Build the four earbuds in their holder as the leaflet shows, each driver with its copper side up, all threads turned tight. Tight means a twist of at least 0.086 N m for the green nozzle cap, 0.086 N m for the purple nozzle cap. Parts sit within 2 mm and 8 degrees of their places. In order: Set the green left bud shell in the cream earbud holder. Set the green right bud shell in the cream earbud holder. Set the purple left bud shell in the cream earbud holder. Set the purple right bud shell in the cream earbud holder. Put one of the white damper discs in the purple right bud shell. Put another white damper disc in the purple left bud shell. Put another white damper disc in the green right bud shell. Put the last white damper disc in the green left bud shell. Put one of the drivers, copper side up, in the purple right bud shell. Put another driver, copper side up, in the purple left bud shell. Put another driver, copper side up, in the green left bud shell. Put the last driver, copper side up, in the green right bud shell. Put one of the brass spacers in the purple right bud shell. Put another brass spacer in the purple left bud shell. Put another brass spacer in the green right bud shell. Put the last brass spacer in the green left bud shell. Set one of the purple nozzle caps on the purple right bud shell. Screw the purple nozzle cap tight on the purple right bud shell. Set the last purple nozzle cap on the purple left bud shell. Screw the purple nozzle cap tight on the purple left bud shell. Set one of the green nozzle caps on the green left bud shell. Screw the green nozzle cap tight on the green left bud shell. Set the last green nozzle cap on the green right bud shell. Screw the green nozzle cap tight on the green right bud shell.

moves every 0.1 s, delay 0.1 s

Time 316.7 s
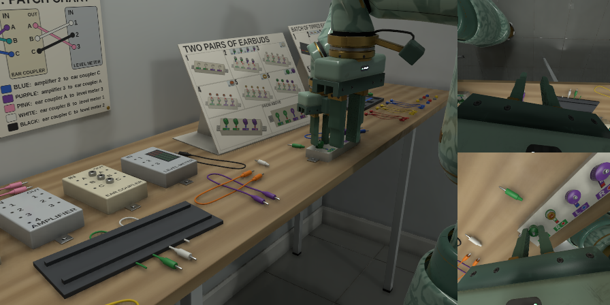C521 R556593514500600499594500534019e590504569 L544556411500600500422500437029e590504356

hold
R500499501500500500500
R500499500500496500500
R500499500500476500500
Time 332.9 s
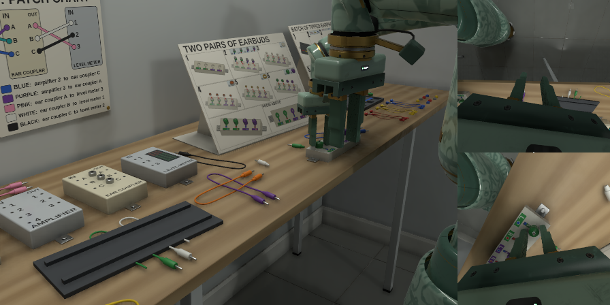C521 R556594514500600500405500470026e594525574 L544556411500600500422500437029e590504355

R500499500500446501500
R500500500500446501500
R500500500500446501500
R501500500500446501500
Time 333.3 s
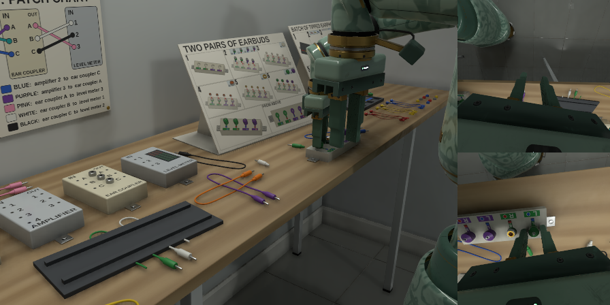C521 R556594514500600500457500410026e596530574 L544556411500600500422500437029e590504355

R501499500499445502500
R501500500499445501500
R500500500500446501500
R500500500500446501500
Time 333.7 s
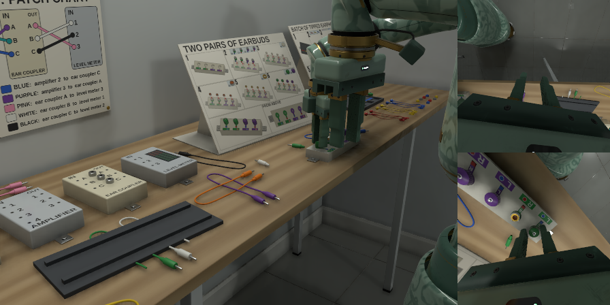C521 R556594514500600500547500412026e597535574 L544556411500600500422500437029e590504355

R500499500500446501500
R501500500500450501500
R500500500499469501500
hold
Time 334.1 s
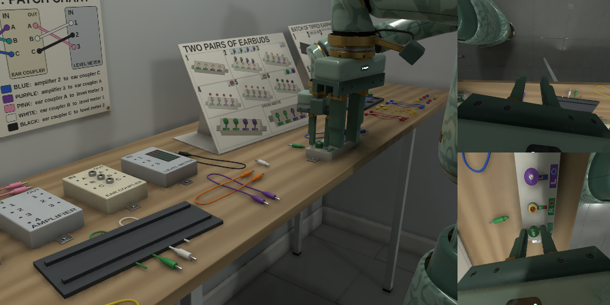C521 R556594514500600500591500459026e598538573 L544556411500600500422500437029e590504355

R500499500500499500500
R501499500
hold
hold
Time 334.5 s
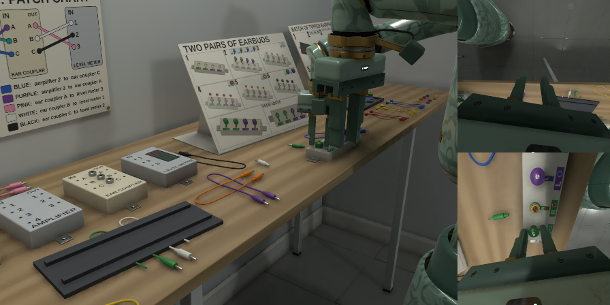C521 R556594514500600500593500462026e598538573 L544556411500600500422500437029e590504356

R499499500500500500484
hold
hold
hold
R500499500500504501500
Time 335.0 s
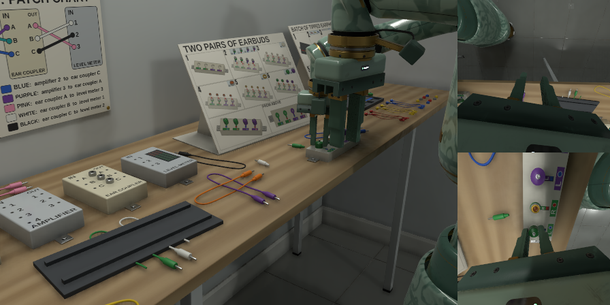C521 R556594514500600500593500462019e598538573 L544556411500600500422500437029e590504356

R500499500500523500500
R500499500500543499500
R500500500500552499500
R500500500501554500500
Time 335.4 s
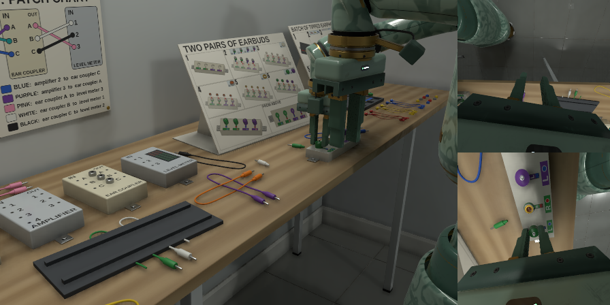C521 R556594514500600500575500433019e598536573 L544556411500600500422500437029e590504355

R500500500501554499500
R500499500500554499500
R500499500500554499500
R500499500500554499500
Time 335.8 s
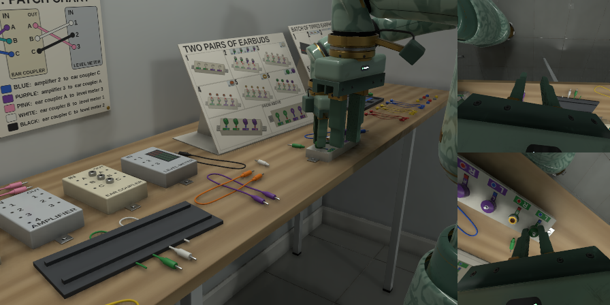C521 R556594514500600500502500400019e596532574 L544556411500600500422500437029e590504355

R500500500501555499500
R500500500501555499500
R500499500500554499500
R500499500500554499500
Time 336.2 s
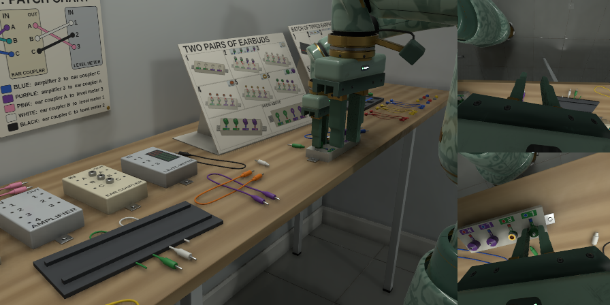C521 R556594514500600500421500439019e595526574 L544556411500600500422500437029e590504356

R500499500501554499500
R500499500501554499500
R500500500500554499500
R500500500500555499500
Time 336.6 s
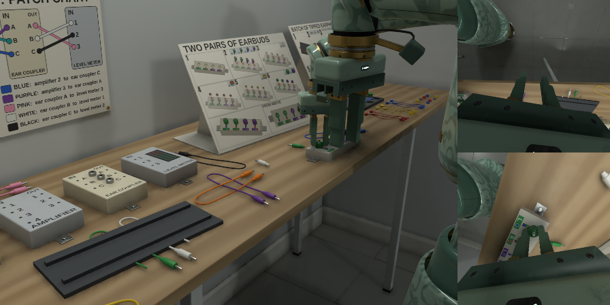C521 R556594514500600500400500506019e594522574 L544556411500600500422500437029e590504356

R500499500500555499500
R501499500500554499500e498492499
R501499499501554499500
R501500499501555499500
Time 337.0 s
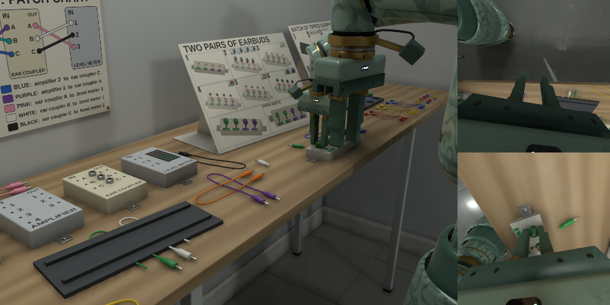C521 R556594514500600500437500578019e593518573 L544556411500600500422500437029e590504356

R501500499500555499500
R501499499500555499500
R501499499500555499500
R501499499500555499500
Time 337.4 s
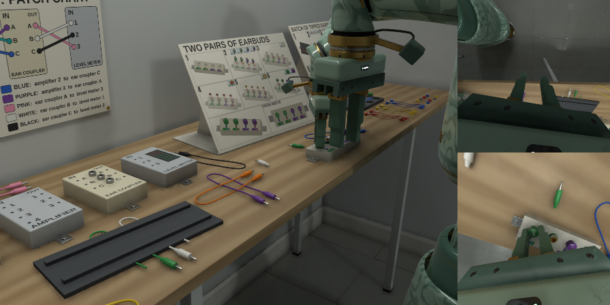C521 R556594514500600500514500599019e592513572 L544556411500600500422500437029e590504356

R501500499500555499500
R500500499500551499500
R500499500500532500500
R500499500500512500500
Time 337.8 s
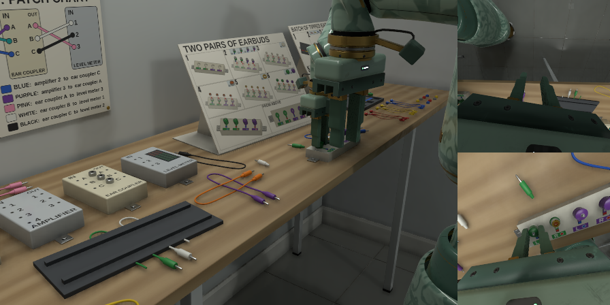C521 R556594514500600500581500559019e591507569 L544556411500600500422500437029e590504356

hold
hold
hold
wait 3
R500499500500508500500
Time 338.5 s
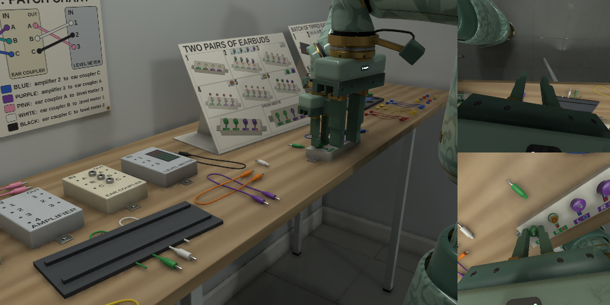C521 R556594514500600500586500550019e590506569 L544556411500600500422500437029e590504355

R500499500500514500500
R500499500500511500500
hold
hold
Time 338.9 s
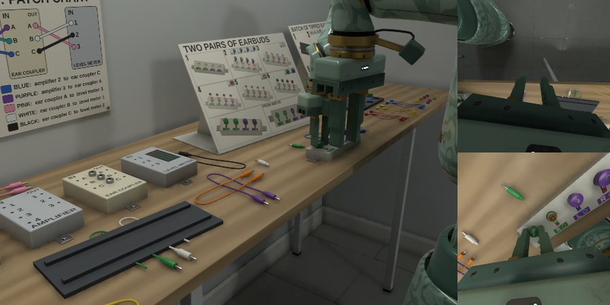C521 R556594515500600500592500538019e590505569 L544556411500600500422500437029e590504356

hold
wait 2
R501499499
hold
hold
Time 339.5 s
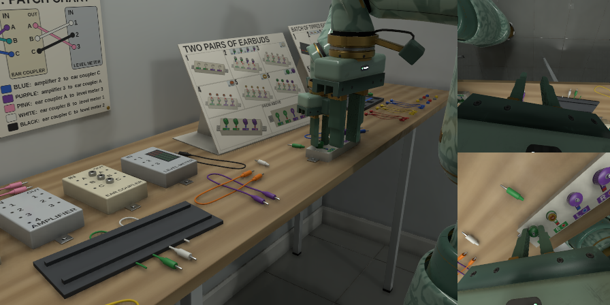C521 R556594514500600500592500538019e590505569 L544556411500600500422500437029e590504356

R501499499500500500510
hold
hold
R500500500
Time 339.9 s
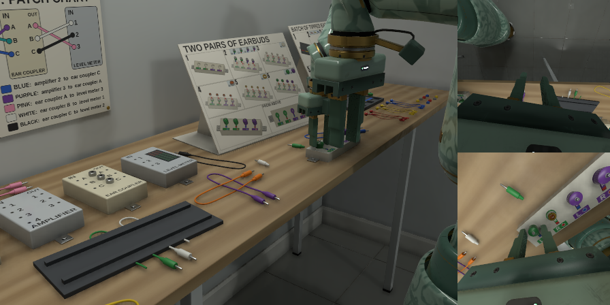C521 R556594514500600500592500538029e590505568 L544556411500600500422500437029e590504356

hold
hold
hold
R501487501500498500503
R503474504500496501500
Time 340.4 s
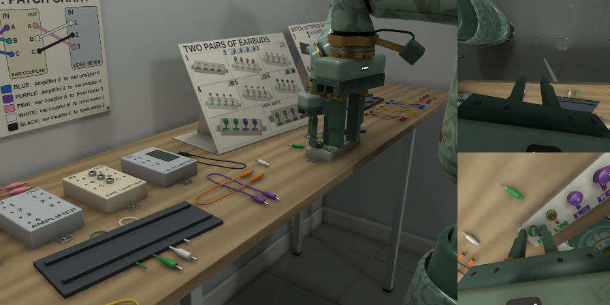C521 R556594514500600500592500538029e590505568 L544556411500600500422500437029e590504355

R508470516500492501500
R514473529500488500500
R520480540500485500500
R524489547500485500500
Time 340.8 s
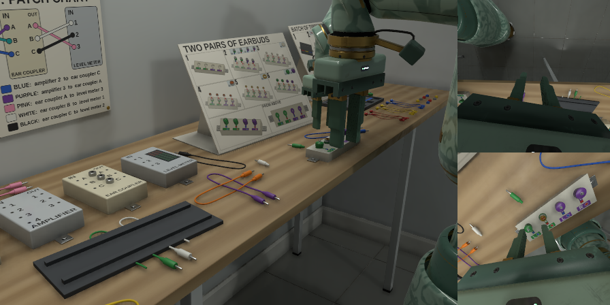C521 R559582521499600500587501549032e595497577 L544556411500600500422500437029e590504355

R525496550500485500500
R525499550501484499500
R524500550501484499500
R525500550500485500500
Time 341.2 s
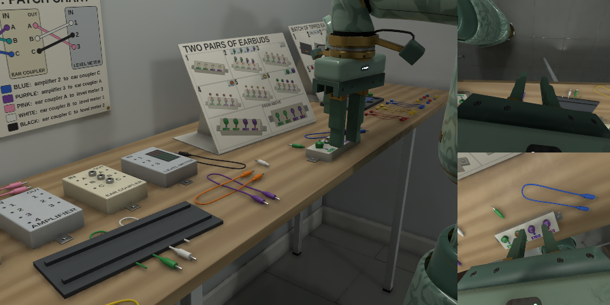C521 R569579541499600500573501568032e609496596 L544556411500600500422500437029e590504355

R525501551500485500500
R525501551501484500500
R525501550501484500500
R525500550501484500500
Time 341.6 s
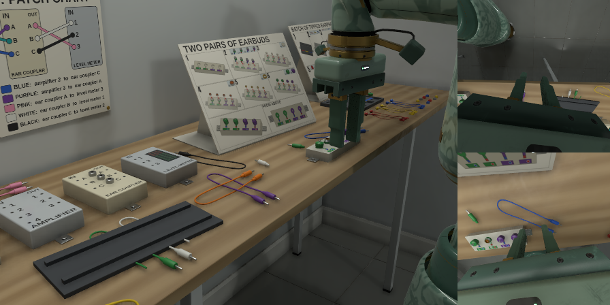C521 R580579563499600499556501583032e630499611 L544556411500600500422500437029e590504355

R525500550501485500500
R525500550501485500500
R525501551501484500500
R525501551501484500500
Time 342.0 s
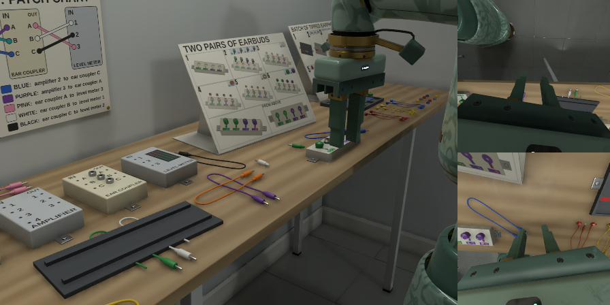C521 R591579585499600499535501594032e653503618 L544556411500600500422500437029e590504355

R525500550501485500500
R525500551501485500500
R525501551501484499500
R525501551501484499500
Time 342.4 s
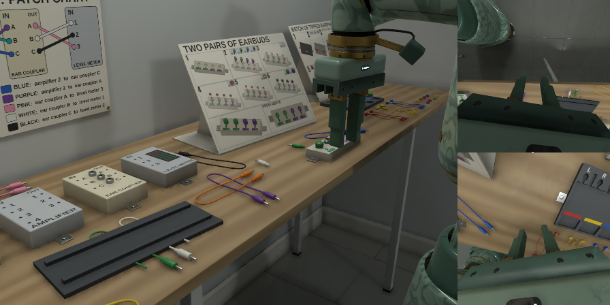C521 R602579606499600499512501599032e673507618 L544556411500600500422500437029e590504355

R525500551501485500500
R525500550501485500500
R525500550502485500500
R524501551502485500500
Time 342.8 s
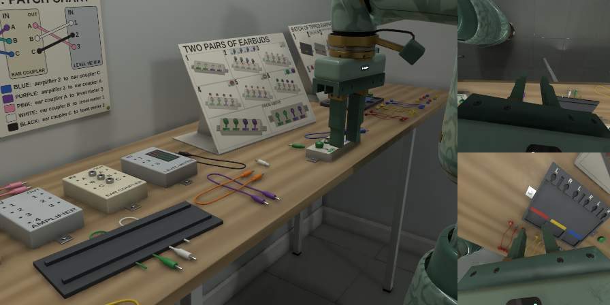C521 R615579630500600499485501599032e685510616 L544556411500600500422500437029e590504356

R524501551501484500500
R525500551501484500500
R526500550501485501500
R525502550501485501500
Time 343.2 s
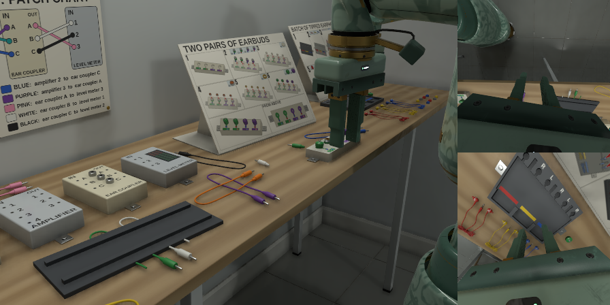C521 R624580649500600499465501594032e687510615 L544556411500600500422500437029e590504355

R524506550502485500500
R523512548502485500500
R519520538502486500500e476501506
R513527527502489500500e474503505
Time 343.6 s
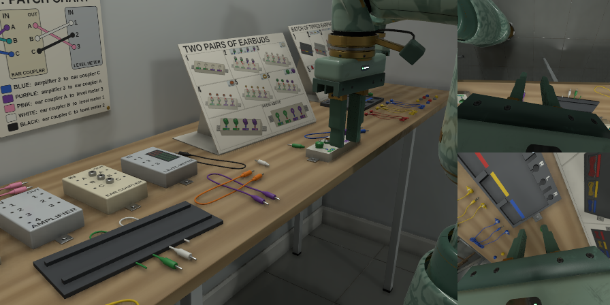C521 R635582670499600499444501583032e681511617 L544556411500600500422500437029e590504356

R507526515502493500500
R503524506
R501514502501499500500
hold
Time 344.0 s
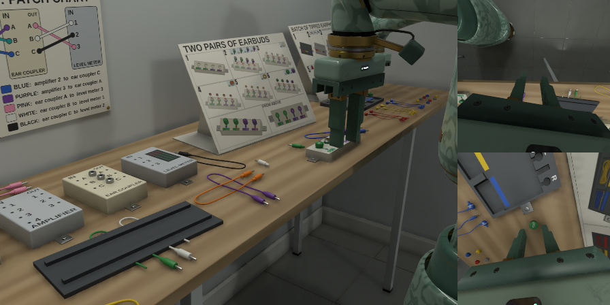C521 R639593678500600500435500576032e672513618 L544556411500600500422500437029e590504356

R500500500
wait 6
R500500500
hold
hold
R500502499500500500496
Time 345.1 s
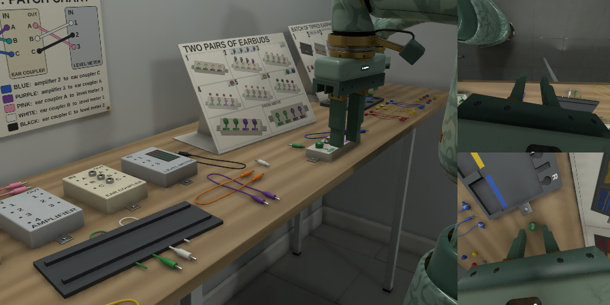C521 R639594678499600500434500576032e672513618 L544556411500600500422500437029e590504356

R500506499
R501512499
R501515500
R500510500
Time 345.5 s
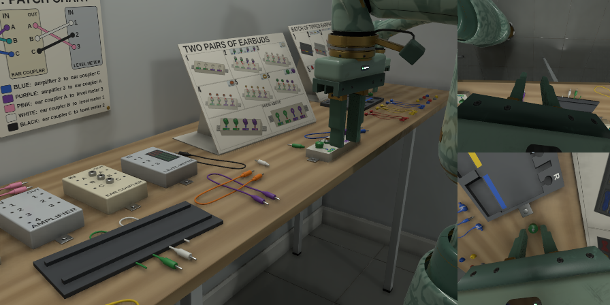C521 R639597677500600500434500575028e671514618 L544556411500600500422500437029e590504355

hold
hold
R501500500500500500495
hold
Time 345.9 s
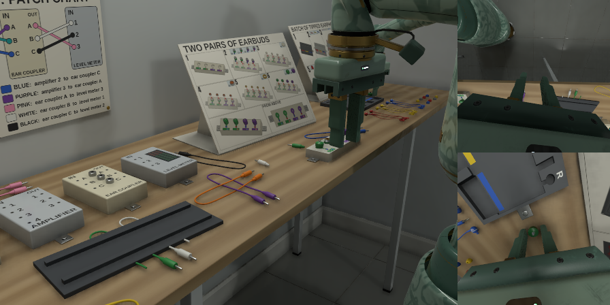C521 R639600678499600500434500575028e669516618 L544556411500600500422500437029e590504355

hold
hold
R500499500500500500487
hold
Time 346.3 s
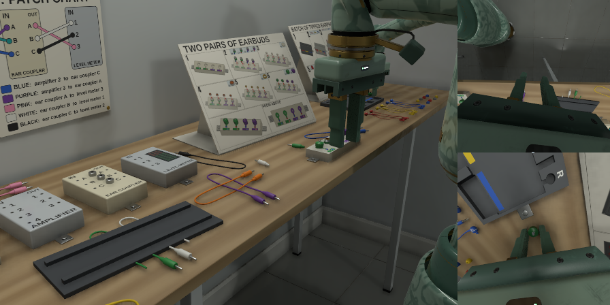C521 R639600678500600500434500575023e669516618 L544556411500600500422500437029e590504355

hold
hold
R501487499500497500500
R500474499500492500500
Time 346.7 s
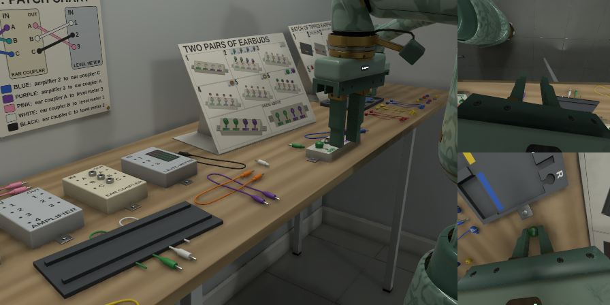C521 R639600678500600500434500575019e669516618 L544556411500600500422500437029e590504355

R498464495500484500500
R495460488500478500500
R489466475500474500500
R483477461500472500500
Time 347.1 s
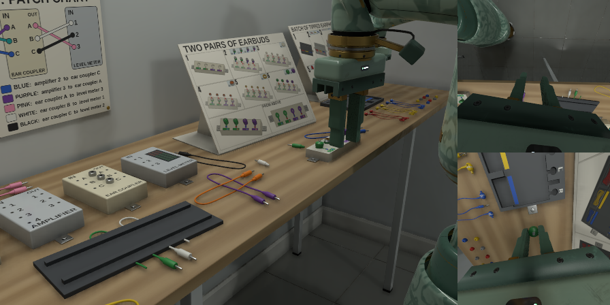C521 R637584674499600500417499555019e677511617 L544556411500600500422500437029e590504355

R479487454500471500500
R478494451500471500500
R477498450499471500500
R478500450499471499500
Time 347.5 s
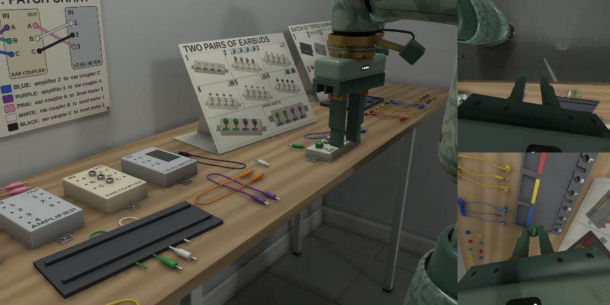C521 R628579654500600501401499515019e687510615 L544556411500600500422500437029e590504356

R477500450499471500500
R477500450499471500500
R477500450499471500500
R477500450499471500500
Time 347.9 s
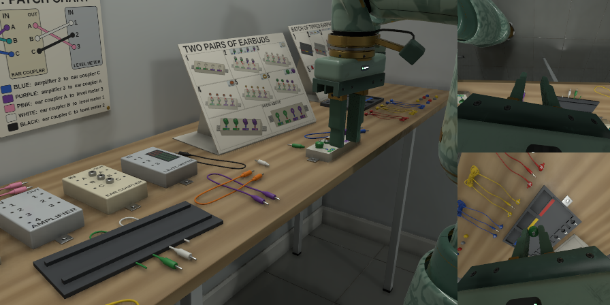C521 R617579633500600501404500472019e687510615 L544556411500600500422500437029e590504356

R478501450499471500500
R478501450499471500500e478495506
R478500450499471500500e472491506
R477499451500471500500e469492505
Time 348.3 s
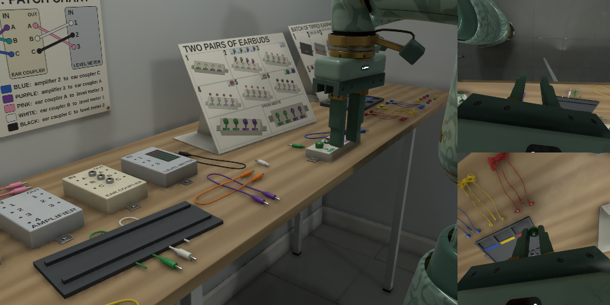C521 R607579612500600500425500434019e679509617 L544556411500600500422500437029e590504356

R478500451500472500500
R478500450499472500500
R478500451499471501500
R478500451499471500500
